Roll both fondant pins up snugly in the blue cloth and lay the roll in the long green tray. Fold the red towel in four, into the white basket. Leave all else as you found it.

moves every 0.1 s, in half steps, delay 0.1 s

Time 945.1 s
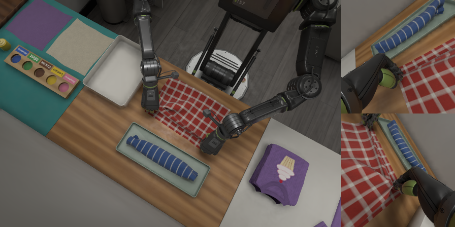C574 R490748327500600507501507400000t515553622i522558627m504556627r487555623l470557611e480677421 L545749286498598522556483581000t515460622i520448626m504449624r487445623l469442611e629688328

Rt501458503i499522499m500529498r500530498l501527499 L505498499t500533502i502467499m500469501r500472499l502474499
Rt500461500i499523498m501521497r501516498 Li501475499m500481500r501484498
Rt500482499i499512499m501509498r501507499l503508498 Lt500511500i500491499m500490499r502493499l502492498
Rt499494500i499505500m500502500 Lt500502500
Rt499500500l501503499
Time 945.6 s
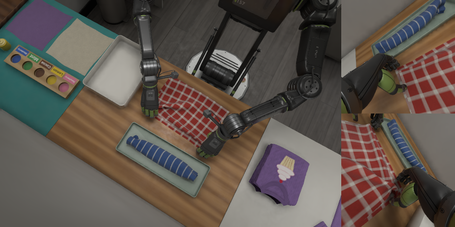C574 R490748328500600507501507400062t515508624i521585625m504585625r488584622l472585610e480677421 L546749286498598522556483581061t515492624i521415625m504418625r487417622l472415610e630688327

Ri500499500 Lt500499500
Rt500501500
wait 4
L500496500
R501496503
R500492504 L499492497
R500490504 L499490497
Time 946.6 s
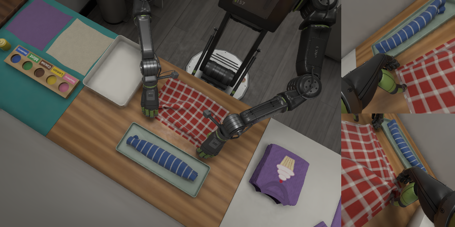C574 R490748328500600507501507400060t515509625i521584625m504584625r488585622l472587609e480677421 L546749285498598522556483581061t515491624i521415625m504416625r488415622l473413609e629688328

R501486505500502500500 L497486498
R501482505498506499500 L497482498e491486499
R500472504499514497500 L499472497496500502500
R499464506499520497500 L503464499
R499456506498526496500 L503456502495500504500
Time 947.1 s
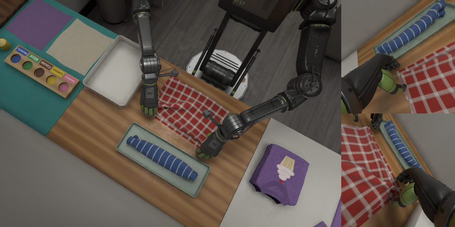C574 R489744329501600506496507400060t515509625i521584625m504584625r488585622l472587609e479675423 L544745284498598521556484581061t515491624i521415625m504416625r488415622l473413609e629685327

R499454506497528494500 L502452501492500505500
R498454503497528494500 L503454502494500503500
R498458503498526496500 L502458504495500504500
R500470504499518497500 L502470501
R501480503499510497500 L502480501499500502500
